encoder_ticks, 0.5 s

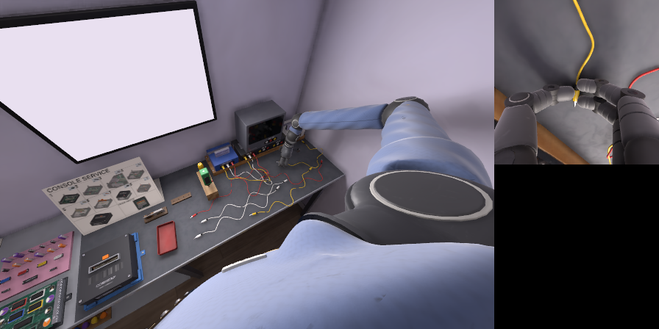R joints 58 67 -90 85 -54 -6 -40, 654 -613 7, 5 8 -99, -81 58 0, 3, tips 0 -15 159, 15 10 161, -15 12 161. Torso joints 939. Base. Head -29 52. Camera 122 -47 928, 54 -29 -79, -48 -88 0
2707,2815,1019,3016,1430,1983,1596,3,0,-15,159,15,10,161,-15,12,161,939,0,0,2048,1723,2636

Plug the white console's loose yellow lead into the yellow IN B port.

2711,2821,1023,3027,1424,1979,1603,0,0,-10,157,15,7,158,-15,7,158,939,0,0,2048,1721,2635
